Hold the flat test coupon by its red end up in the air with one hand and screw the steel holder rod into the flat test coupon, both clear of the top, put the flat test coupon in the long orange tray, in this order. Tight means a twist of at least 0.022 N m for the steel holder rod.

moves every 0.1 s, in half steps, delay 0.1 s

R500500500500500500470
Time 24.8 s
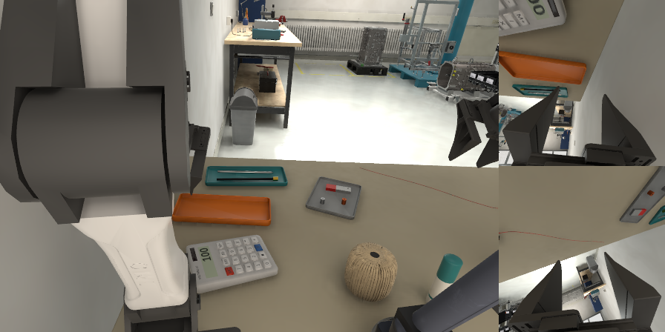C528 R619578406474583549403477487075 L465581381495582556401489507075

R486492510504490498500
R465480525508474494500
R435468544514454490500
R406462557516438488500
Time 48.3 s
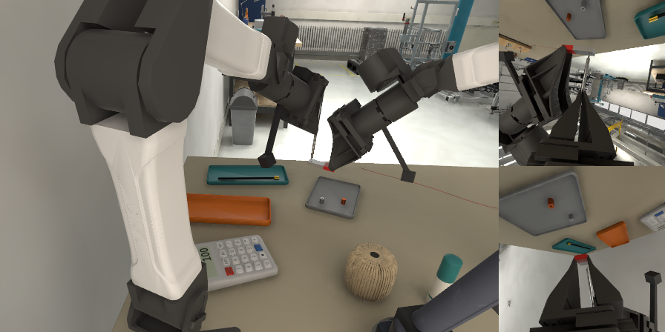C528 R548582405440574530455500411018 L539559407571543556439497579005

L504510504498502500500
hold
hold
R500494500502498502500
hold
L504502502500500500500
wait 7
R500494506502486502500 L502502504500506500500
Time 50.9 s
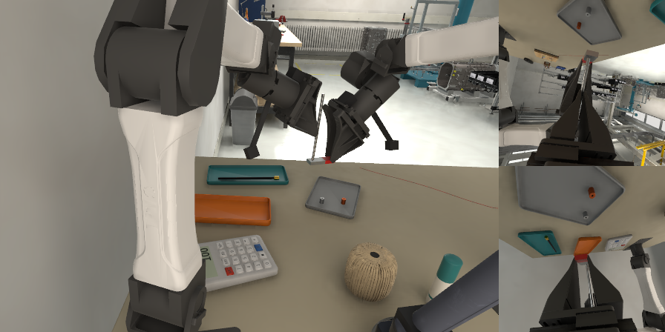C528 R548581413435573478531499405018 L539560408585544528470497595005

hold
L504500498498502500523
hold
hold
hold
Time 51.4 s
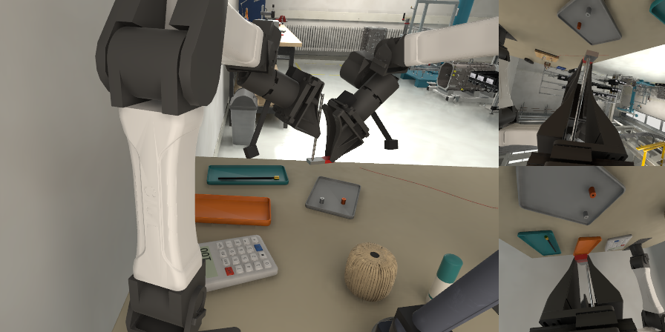C528 R548581413435573478531499405018 L539560408585544528470498595028

R498502506504500500500 L498496496500500498500
R498500506510498498500 L484480488504496500500
R500498508514496494500 L469460477508486502500
R498492504520492491500 L463444465508466508500
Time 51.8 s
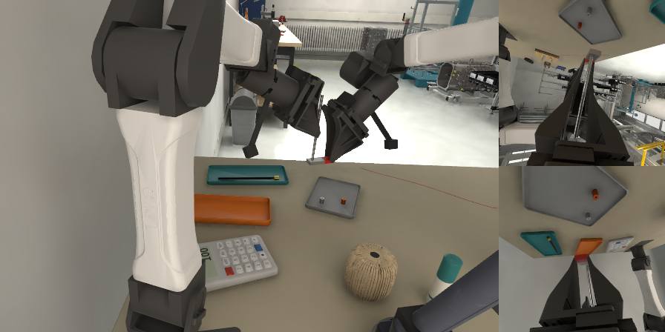C528 R548581414436574480532501405018 L538559407585544530468496595028

R494486502524490491500 L469440459504448514500
R492480502526490493500 L477452461497436518500
R494480504524492493500 L485468464486434516500
R496484504520492493500 L489480466478434513500
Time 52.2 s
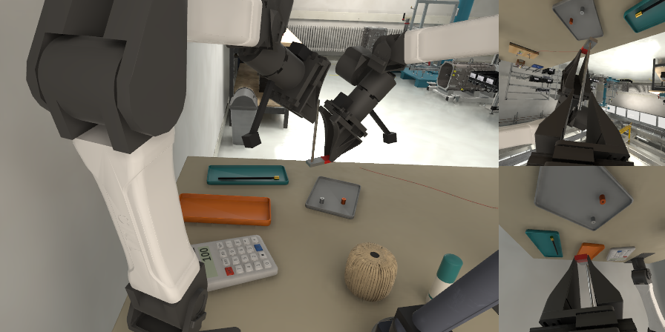C528 R547581414443581487537511408018 L533548400566551556440491579028

R496486502518494493500 L491480472476434509500
R496488502518494493500 L495478472474436503500
R494486502518494495500 L499480476472438497500
R494486502518492495500 L499486476468440491500
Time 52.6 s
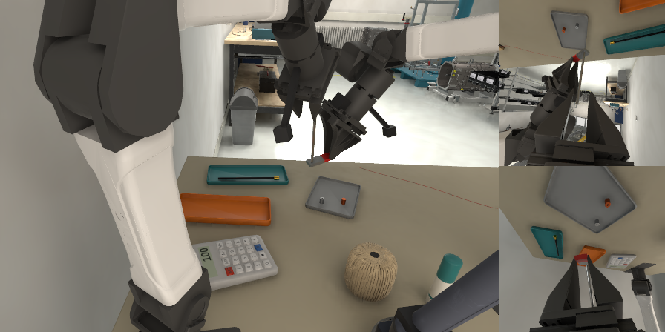C528 R547580415448585493542518411018 L531546394537564567413499549028

R494486500518492495500 L499492476466440487500
R496486500518492495500 L497494478463442483500
R496486500520492493500 L497494478463444477500
R494486502522492493500 L497492480463450469500
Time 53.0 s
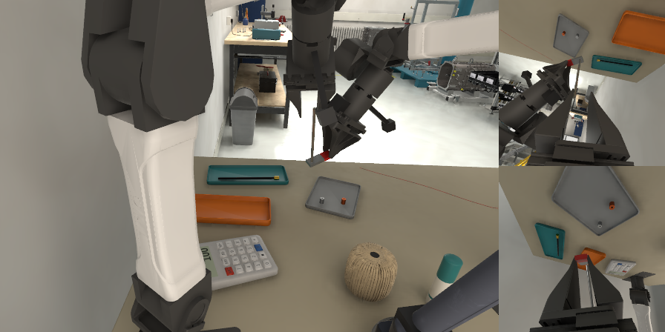C528 R547578415452588500547525415018 L531544390518577561402514511028

R492484502524492491500 L491494482469454465500
R492484500524492491500 L486498486481462467500
R494484500524492491500 L486500488491474474500
R496488500516494496500 L488502490498486484500
